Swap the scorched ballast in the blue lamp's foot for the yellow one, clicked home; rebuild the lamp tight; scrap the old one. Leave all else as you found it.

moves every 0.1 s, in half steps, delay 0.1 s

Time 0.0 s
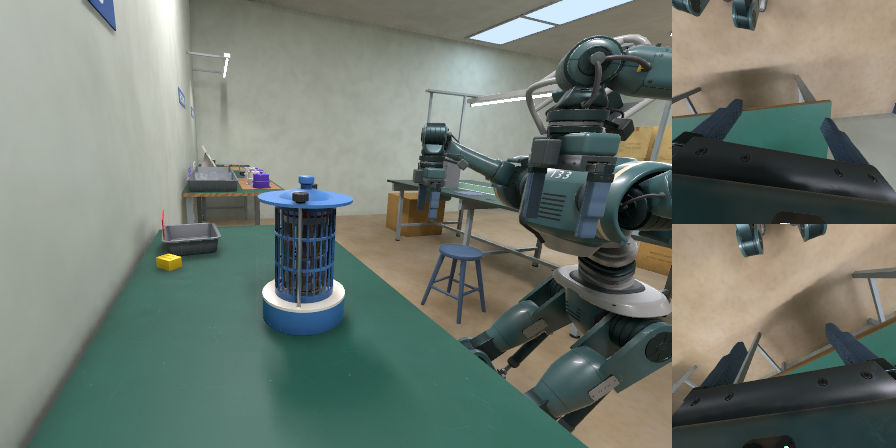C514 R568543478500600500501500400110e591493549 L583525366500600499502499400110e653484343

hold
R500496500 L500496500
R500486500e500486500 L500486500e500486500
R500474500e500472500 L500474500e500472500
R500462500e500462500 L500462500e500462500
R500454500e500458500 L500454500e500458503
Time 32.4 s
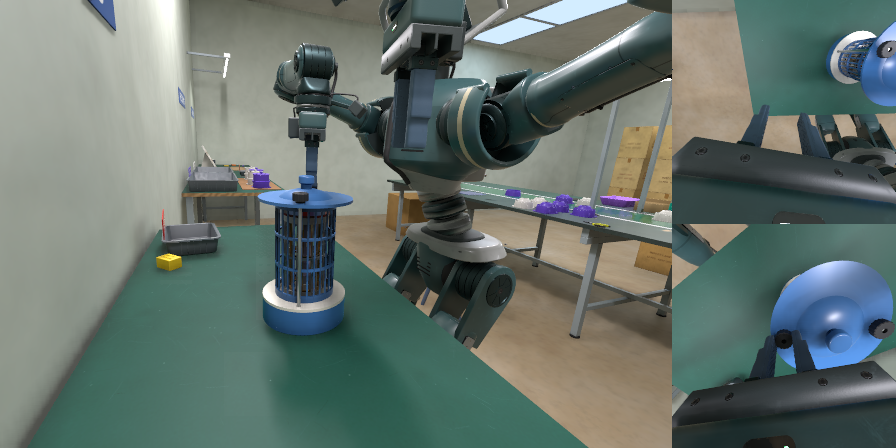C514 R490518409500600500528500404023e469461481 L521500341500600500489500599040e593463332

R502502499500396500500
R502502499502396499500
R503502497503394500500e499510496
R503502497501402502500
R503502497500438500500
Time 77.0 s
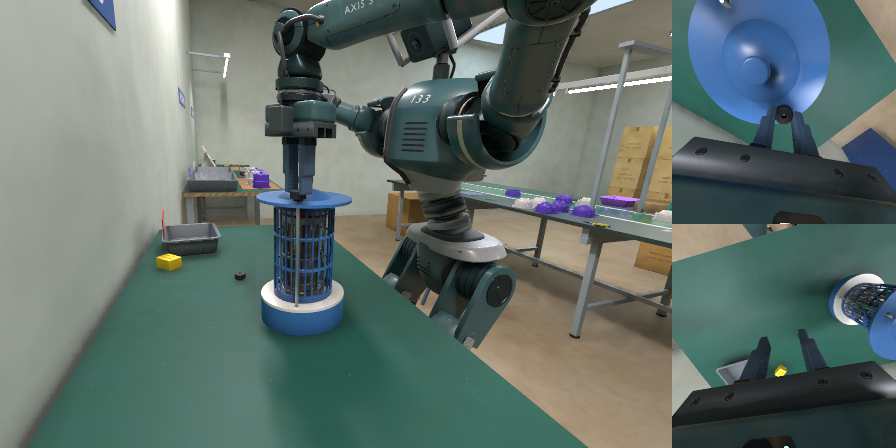C514 R478509451500600500536500407040e464460525 L486519375500600500586500449023e551453339

L501500502498394501500
L501500502498396501500e501484507
L501500502500394500500
L503500503500394500500e503478510
L503500503500404500500
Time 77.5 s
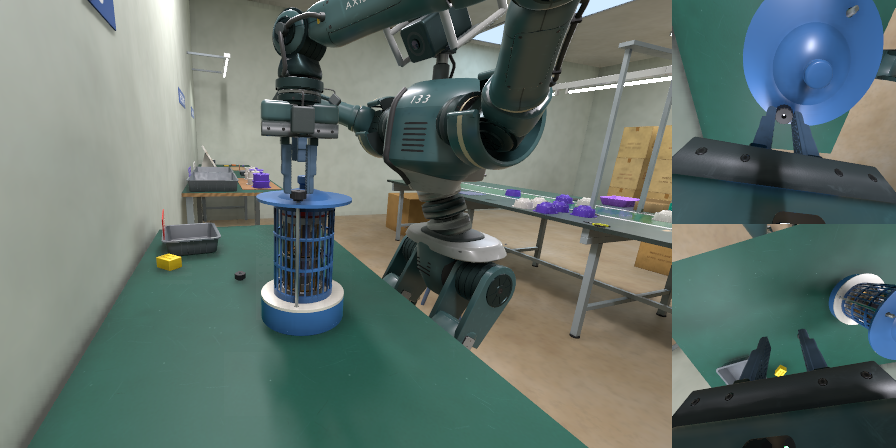C514 R478509451500600500536500407040e464460525 L486518375500600500590500543023e552449341

L501500502500438500500
L501500502500476500510
L501500502500496500508
L501500502
hold
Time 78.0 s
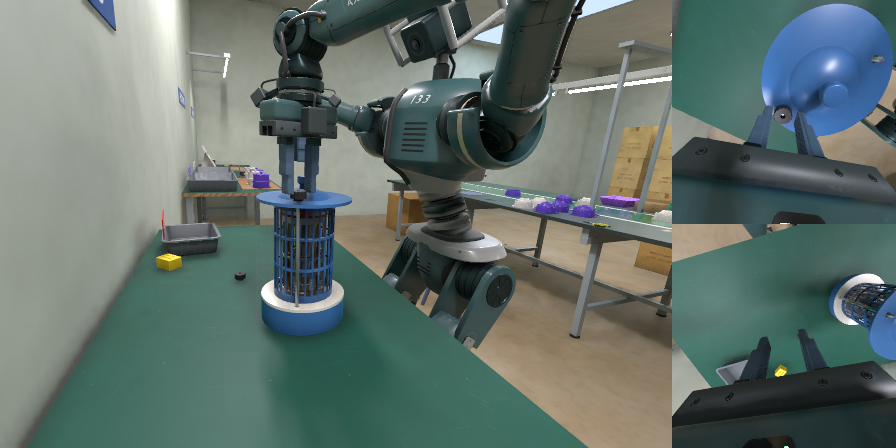C514 R478509451500600500536500407040e464460525 L487518375500600500575500567031e552448342

L500500500500508500500
L500500500500544500500
L500500500500584500500e499512493
L500500500500602500500
L500500500500604500500
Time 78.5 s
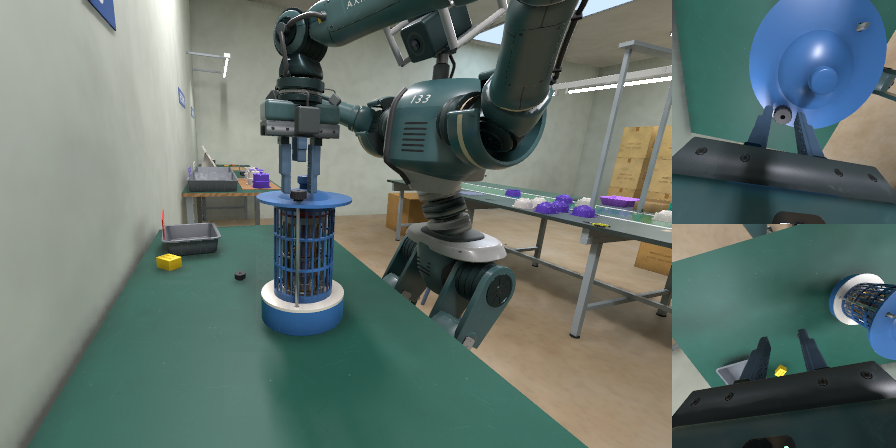C514 R478509451500600500536500407040e464460525 L487518375500600500598500520031e552450340

L500500500500604500500e498516494
L500500500500604500500
L500500500499604498500
L500500500499604498500e496512495
L500500500502604499500
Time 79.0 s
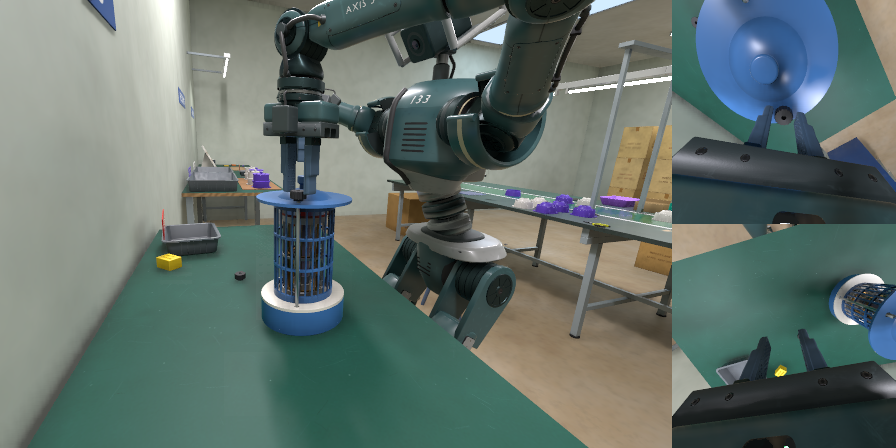C514 R478509451500600500536500407040e464460525 L487518375500600499572499431031e551455338

L498500501502606499500e499510496
L499500498500604500500
L500500500500604500500
L500500500500604500500e497510497
L498500501500604500500
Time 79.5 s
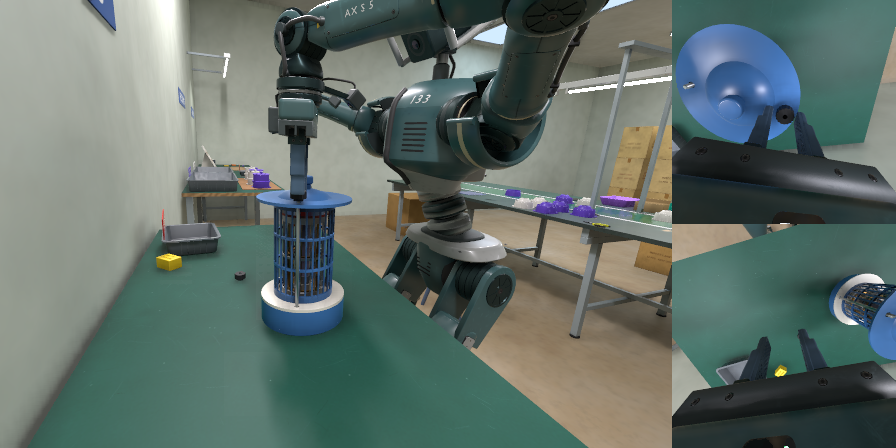C514 R478509451500600500536500407040e464460525 L486518375500600500482500402031e551458337

L498500501499604498500
L500500500499604498500e497510497
L500500500500606500500
L500500500500606500500
L500502500500606500500e500508497
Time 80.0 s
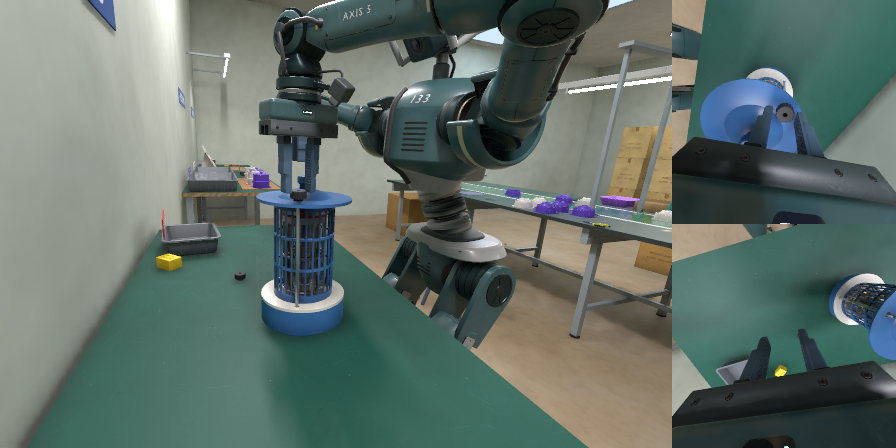C514 R478509451500600500536500407040e464460525 L486518375500600500408500461031e550462336

L500500500500598500500
L501498502500562500500
L500500500
hold
L500500500500500500469
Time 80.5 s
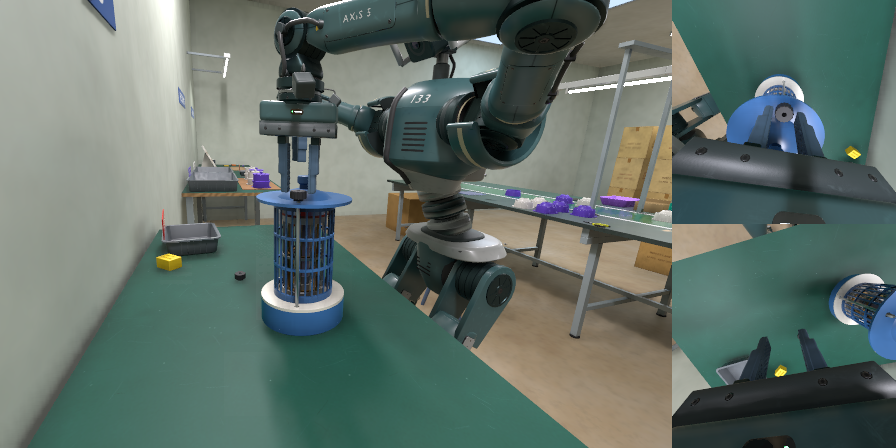C514 R478509451500600500536500407040e464460525 L486518375500600500400500506031e550463336

hold
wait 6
L500502500
hold
hold
L497502500500456500500
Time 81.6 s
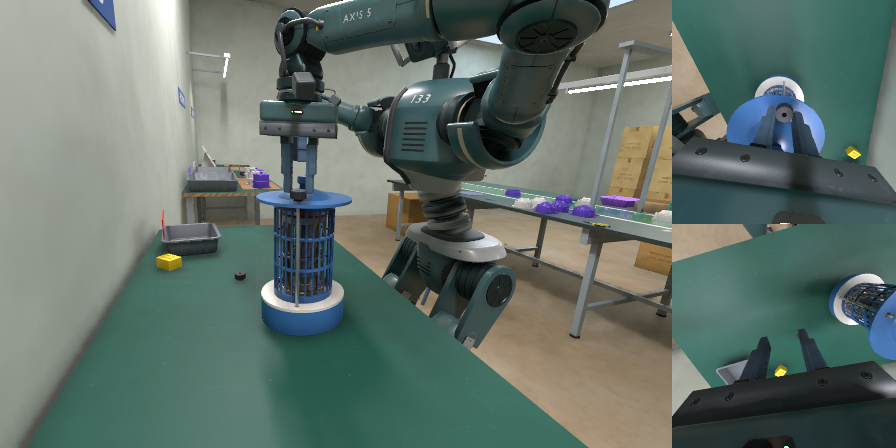C514 R478509451500600500536500407040e464460525 L486518375500600500400500506023e550463336

L497502500500410500500e497490505
L496502498500392500500
L496502498500392500500e501486504
L496502498500392500500
L496502498500392500500
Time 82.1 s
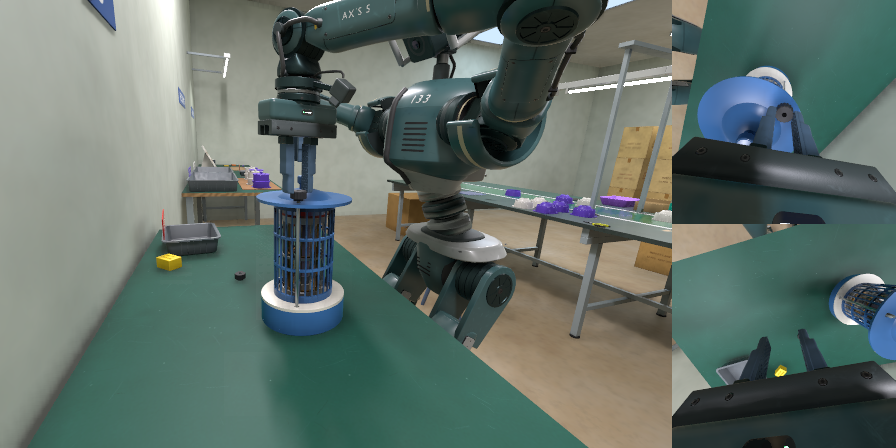C514 R479509451500600500536500407040e464460525 L486518375500600500435500424023e550460337

L497502497498394501500e503488503
L497502497498394501500
L497502497500392500500e504486505
L499502496500394503500
L499502496498390501500
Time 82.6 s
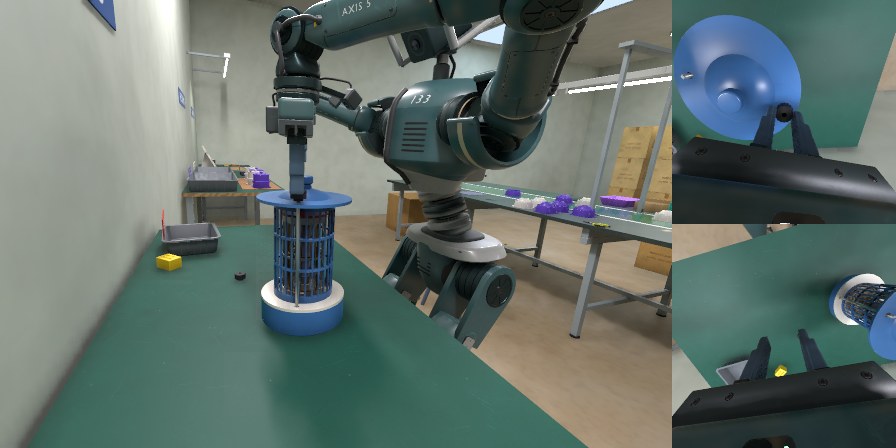C514 R478509451500600500536500407040e464461525 L486518375500600500529500404023e551457338

L499502496500392500500e505484503
L499502496498392501500
L502500496498392501500
L502500496498392501500e507484505
L502498496498392501500
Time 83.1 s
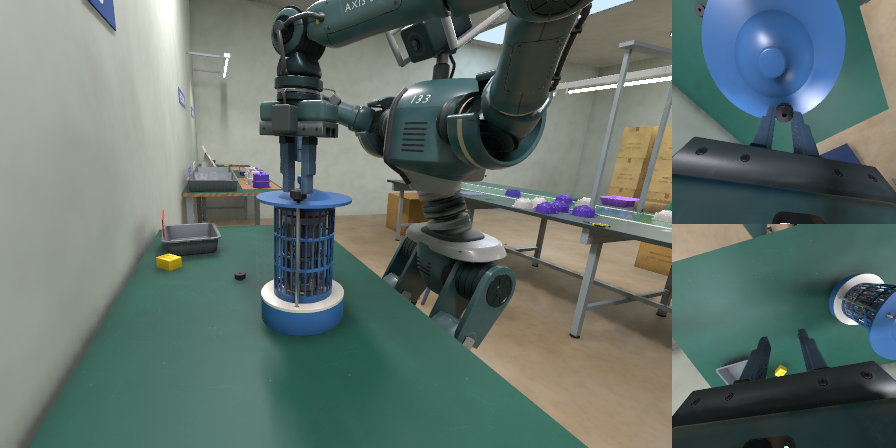C514 R478509451500600500536500407040e464460525 L486518374500600500596500473023e552453339

L503498497498392501500
L503498497500400500500e503482507
L500498497500438500500
L500498497
L500498497497496500500
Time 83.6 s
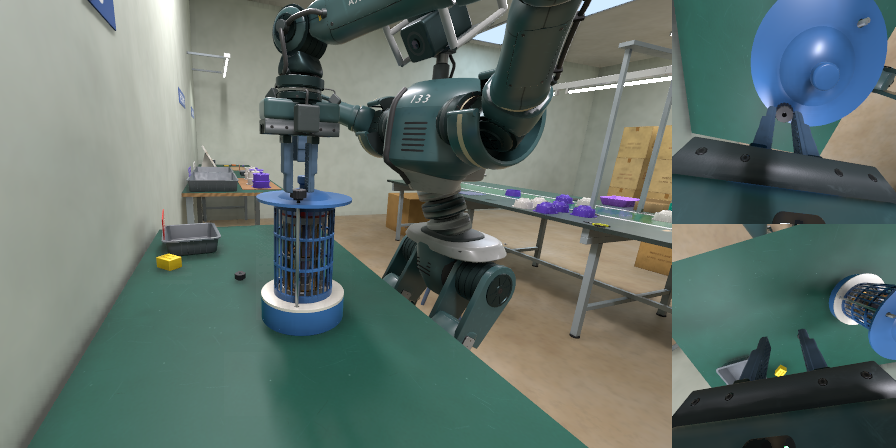C514 R478509451500600500536500407040e464460525 L487518374500600500592500540023e552450340

L500500497
hold
R501500494500502500504 L500498497
R503498472500506500500 L502482496500502500500
R509494444500510500500 L507468492500506500500
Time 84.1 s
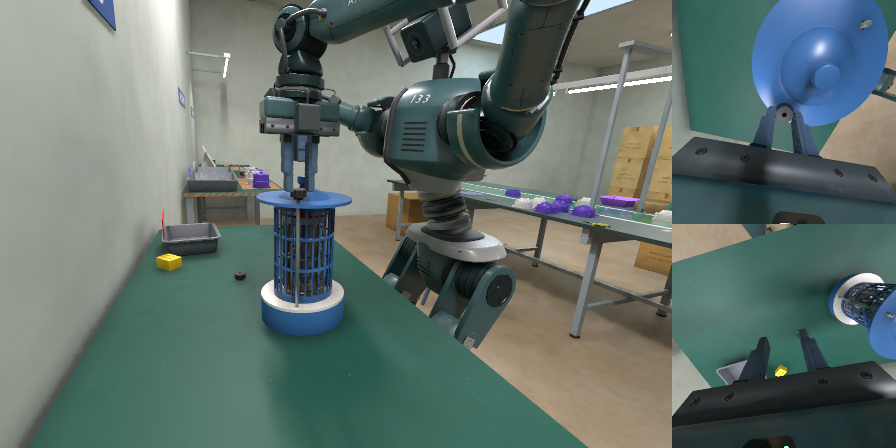C514 R479509449500600500534500406044e464460522 L487516374500600500591500541023e553449340

R513492417500516500500 L524474476500516500500
R514492399500520500500e508478398 L541488462500526500500
R515492391500520500500 L554506452500532500500
R517490391498520501500 L558520445500534500500
R517492394498520501500 L558528445500536500500
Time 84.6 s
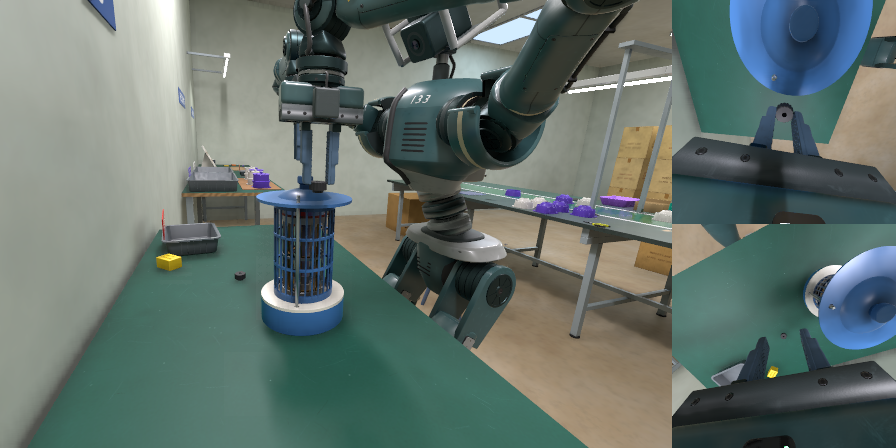C514 R483506423500600500518500402044e467456496 L498515364500600500598500519023e567455334

R516492392498520501500 L558530445500536500500e568560473
R514492393500520500500 L558532445499536498500
R515490398498520501500 L560536444499536498500
R513492417498516501500 L558542445500536500500
R508494442498512501500 L557546446500536500500
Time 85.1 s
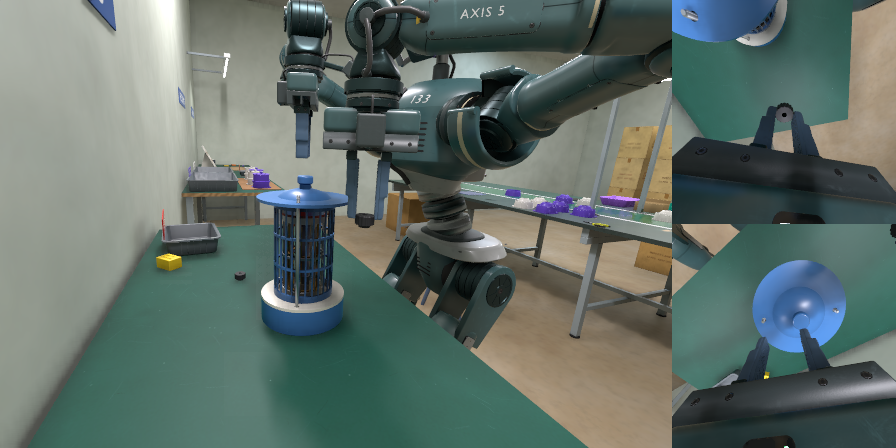C514 R487504395500600501500501400044e478456470 L515525348499600500599501484023e587472329

R502498470 L555554448500534500500
L555562448500534500500
L549572453500532500500
L543580458497528500500
L535586464497522500500
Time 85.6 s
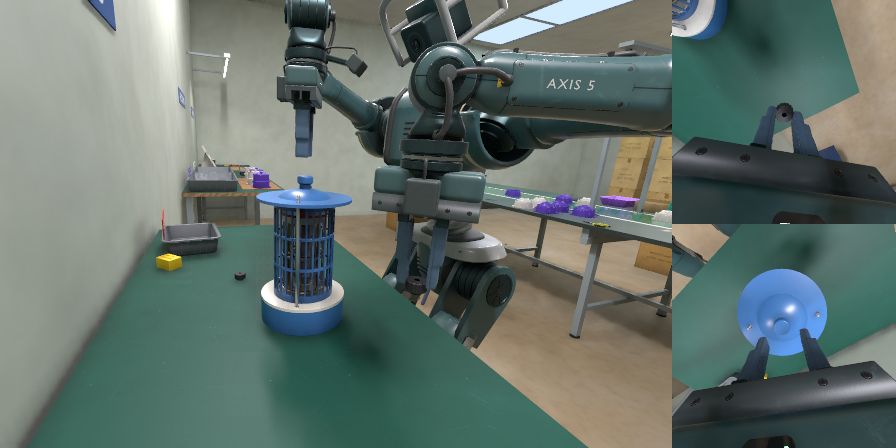C514 R488504392500600500497500400044e481456466 L529543335500600500590500456023e604487332

L530592471500518500500e525512508
L522596477501514502500e513496503
L516598485500510500500
L507590492500506500500
L502578496
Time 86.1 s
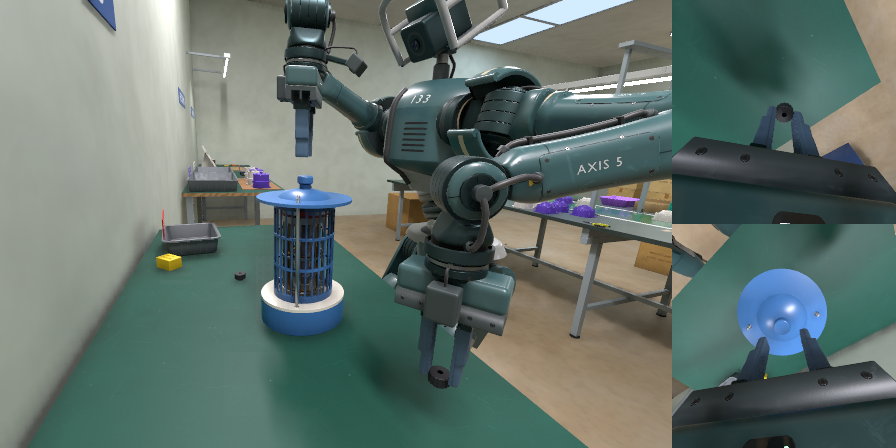C514 R488504392500600500497500400044e481456466 L535569330501600500584499445023e605487332

L502556499
L500534500
L500516500
hold
hold
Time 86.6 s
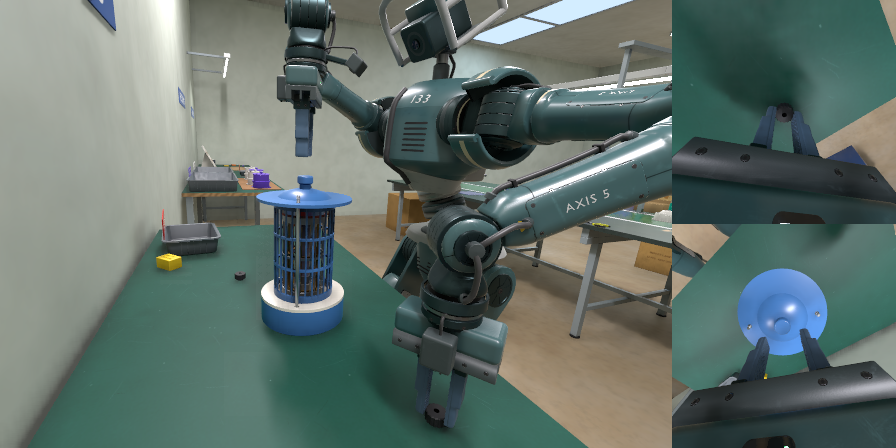C514 R488504392500600500497500400044e481456466 L536577329500600500583500445023e601487331

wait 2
R503518500500504500500 L500504500500500500513
R506536501500506500500
R504542502500504500500
R504540502500502500500
R501536502500502500500
